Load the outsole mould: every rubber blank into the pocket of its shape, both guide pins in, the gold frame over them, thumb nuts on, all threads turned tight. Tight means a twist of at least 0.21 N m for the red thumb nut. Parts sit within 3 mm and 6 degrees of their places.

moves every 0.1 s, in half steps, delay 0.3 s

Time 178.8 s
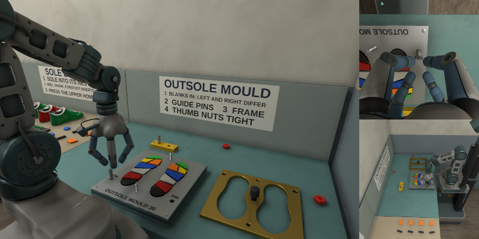C519 R447586407500600500468500595029t500476658i524500657m500524657r476500657e415487352

R547502606
R550502609
R550502609
R548500608
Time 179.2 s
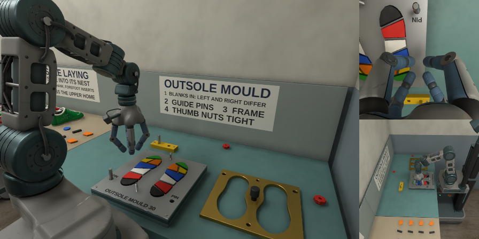C519 R456586429500600499468501595029t500476658i524500657m500524657r476500657e426489373

R548500608
R547504602e548546581
R542510591
R528520562
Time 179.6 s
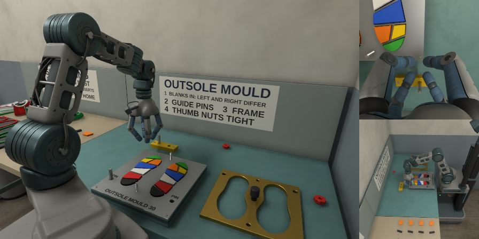C519 R467586452500600499468501595029t500476658i524500657m500524657r476500657e438495392

R514528531
R504520509
hold
hold
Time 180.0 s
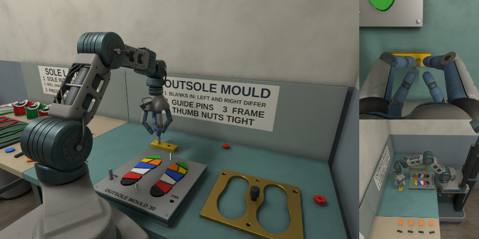C519 R475589471500600499468501595029t500476658i524500657m500524657r476500657e447504408

R500498500
R500500500t500506500i495500500m500496500r504500500
R502510499
R505520497m500496500r504500500
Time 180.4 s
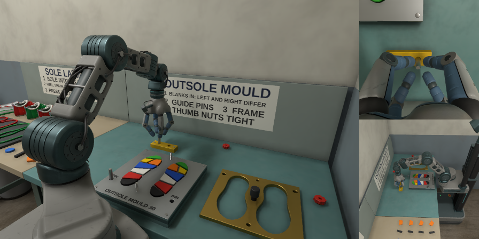C519 R476591472500600500468500595029t500476658i524500657m500524657r476500657e448505409

R504522500t500503499i497500499m500497499r503500499
R502516499t500508496i489500495m500489495r511500495
R500508500t500505500i496500500m500496500r504500500
hold
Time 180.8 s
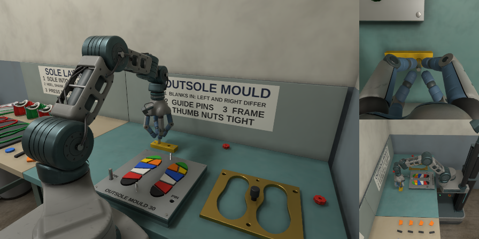C519 R476594472500600500468500595020t500482658i520500657m500520657r480500657e448506409

Rt500501499i497500499m500497499r502500499
R500502500t500513491i479500486m500478486r521500487
Rt500523482i465500472m500464472r535500472
R500496500t500525481i463500468m500462468r537500469
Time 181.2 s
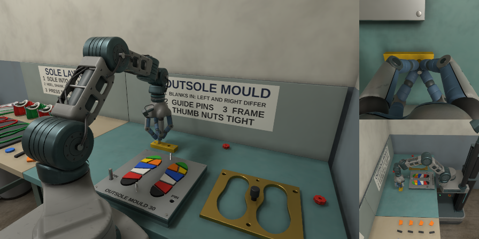C519 R476596472500600500468500595011t500486657i515500657m500516657r484500657e448506410

R500482500t500524483i464500470
R502466495t500523484
R506454475
R510450449
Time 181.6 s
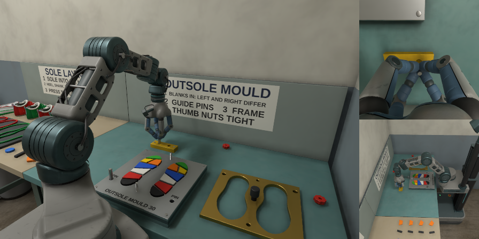C519 R476595472500600500468500595005t500489654i511500654m500513655r488500654e448506410

R513462419
R519480397
R522494386
R521498383
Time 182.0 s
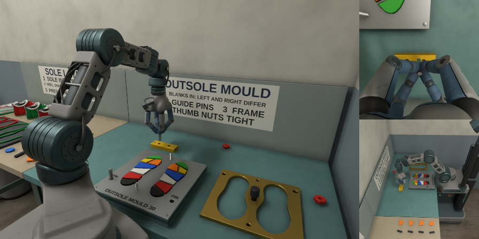C519 R478586465500600500468500595005t500489654i511500654m500513655r488500654e447501404

R520500381
R522500380
R524500381
R523500382
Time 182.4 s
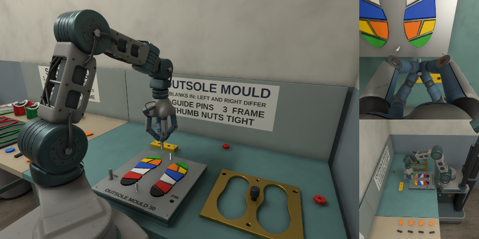C519 R482584440500600501468499595005t500489654i511500654m500513655r488500654e443493388

R522500380
R522500380t500522485m500462468
R523500382
R523500384e481498473
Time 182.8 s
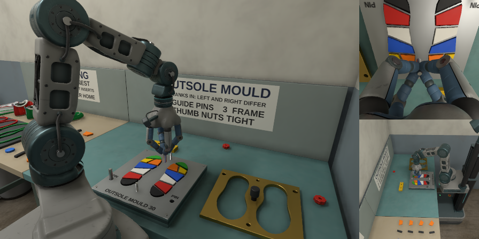C519 R487585415500600501468499595005t500489654i511500654m500513655r488500654e437488375

R522502389
R519506397
R517516426
R510520456
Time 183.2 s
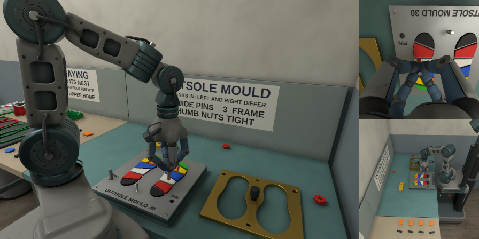C519 R491585390500600501468499595005t500489654i511500654m500513655r488500654e431487367

R505512478
hold
hold
hold
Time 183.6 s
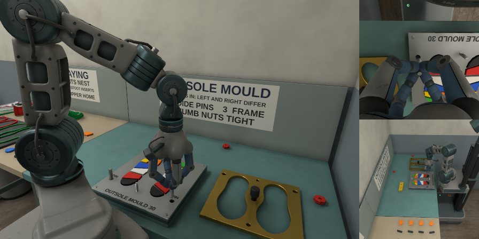C519 R494588376500600500468500595005t500489654i511500654m500513655r488500654e432487366

R500504500
R502510499
R502512499
R500512500t500521486m500462467r536500469
R500516500
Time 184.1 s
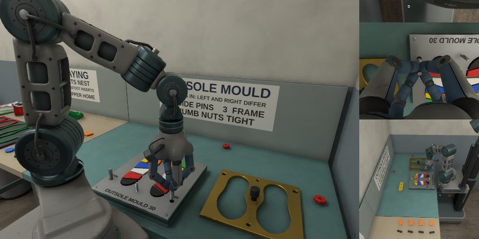C519 R494588375500600500468500595005t500489654i511500654m500513655r488500654e432487366

R500520500
R500522500
R500524500
R500520500
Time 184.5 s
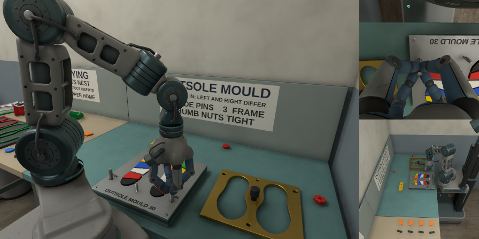C519 R494591375500600500468500595005t500489654i511500654m500513655r488500654e434487366

R500516500
R500514500
Rt500523483i464500469m500463469r536500470
hold
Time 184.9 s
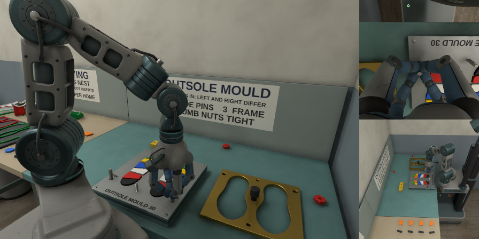C519 R494594375500600500468500595005t500489654i512500654m500513654r488500654e436487367

hold
R500506500
R500502500t500518488i472500479m500471478r528500479
R500500500t500506496i490500494m500489494r511500494
Rt500499500i501500500m500501500r499500500
Rt500497500i503500500m500503500r497500500
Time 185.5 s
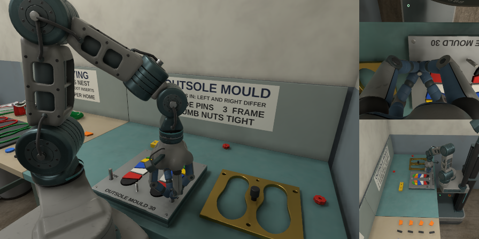C519 R494594375500600500468500595005t500489654i511500654m500513654r488500654e436487367

Rt500497500i503500500m500503500r497500500
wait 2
Rt500497501i503500501m500502501r498500501
Rt500495502i505500502m500504502r496500502
R502494499t500494503i506500503m500504502r495500503
R502486499t500495502m500504501r495500502
R500478500i503500501m500503501
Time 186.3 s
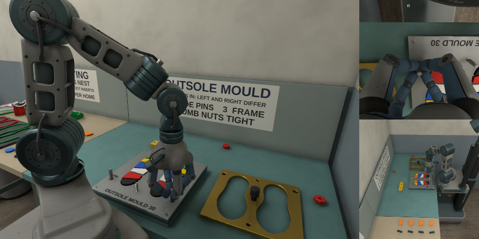C519 R494594375500600500468500595014t500484654i516500654m500517655r484500654e436487367

R500474500t500493501i507500501m500507501r492500501
R510472502t500491500i509500500m500508500r491500500
R526472504t500493500m500507500r493500500
R555478505501496502500
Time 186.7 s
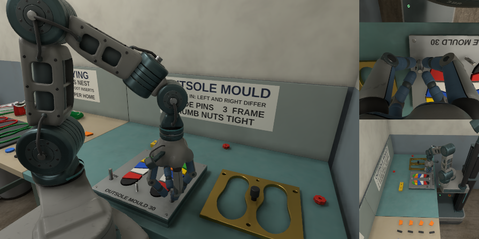C519 R494592375500600500468500595025t500478657i521500657m500522657r478500657e434487367

R583484508501492502500
R603492512500492500500
R610496513499492498500
R611500513500490500500
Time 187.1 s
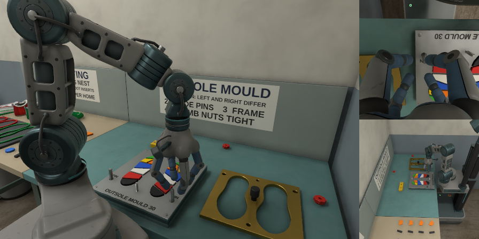C519 R500586376500600500467500594041t500470657i530500657m500530657r470500657e437487368

R613500512502490499500
R611502513502490499500
R608504514501492497500
R603512512501492497500e586540509
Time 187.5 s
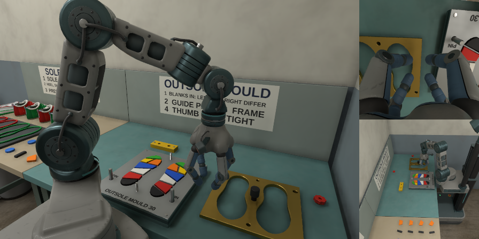C519 R523585379499600499461500592042t500470657i530500657m500530657r470500657e458490373

R588520510501492497500e578538508
R558528506
R530530504499498498500
R510518502
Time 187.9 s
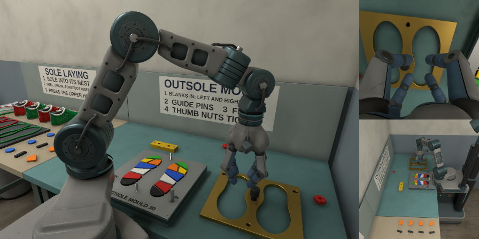C519 R546586382499600500455500589042t500470657i530500657m500530657r470500657e478497376

hold
hold
hold
R497512499t500504500i496500500m500496500r505500500
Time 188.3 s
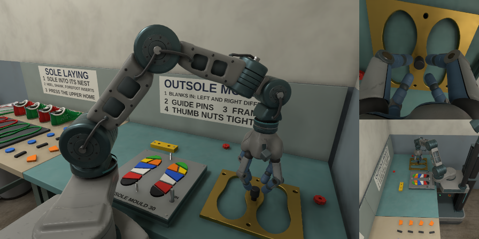C519 R554591383499600499453500588042t500470657i530500657m500530657r470500657e487501377

R496522500
R496532500t500504500i496500500m500496500
R498536501t500502499i497500499m500497499r503500499
R500534500t500509496i486500494m500486494r514500494
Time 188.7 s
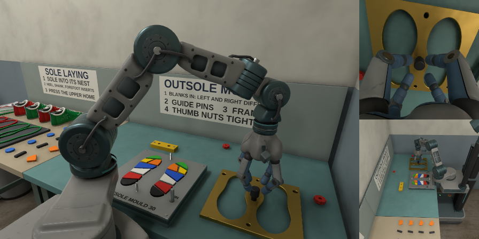C519 R554593383500600499453500588038t500472657i529500657m500529657r472500657e487502377

R500524500t500503499i496500498m500495498r505500498
R499512498t500510496i484500493m500484493r517500492
Rt500518490i472500482m500472482r530500481
Rt500526484i462500472m500462472r540500470
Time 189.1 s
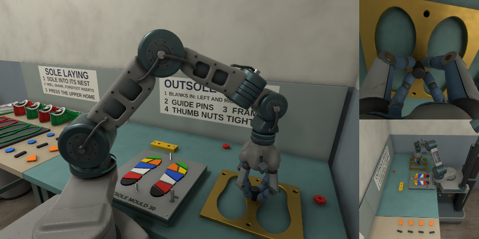C519 R554600383500600500453500588023t500478655i521500655m500521655r479500655e489503377

hold
Rt500524485i464500473
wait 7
R499502498
R499500498
R499496498
R499490498
R499478498
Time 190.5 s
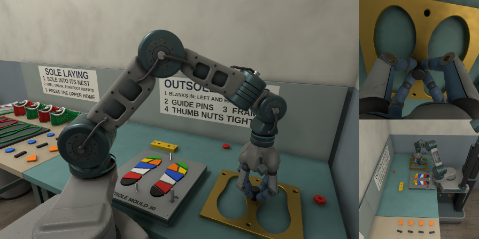C519 R554600383500600500453500588019t500481654i518500654m500518654r481500655e489504377

R500462500
R496438502502504499500
R491414504502512499500
R477414506500530500500
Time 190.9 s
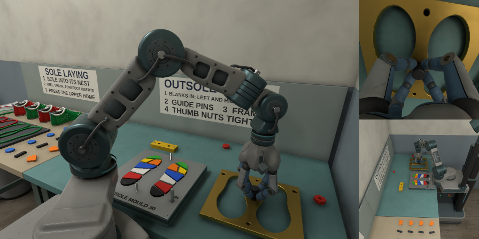C519 R554598383499600499453500588019t500480654i518500654m500518654r481500655e489503377

R464430512500546500500
R455454516500554500500
R453468517500558500500
R452482515500560500500
